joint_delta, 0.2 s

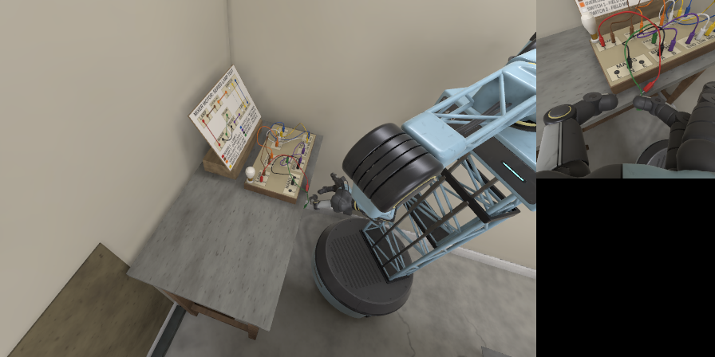R joints -16 92 -4 128 -128 73 -40, 429 -153 902, 48 -69 -54, -86 -50 -13, 22, tips 0 -24 158, 30 123 158, 0 22 160, -30 125 157. Torso joints 851. Base. Camera 820 333 1732, -20 -58 -79, -96 26 6

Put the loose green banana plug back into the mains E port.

R483580510443565565516501t500500500i500502498m500500500r500500500
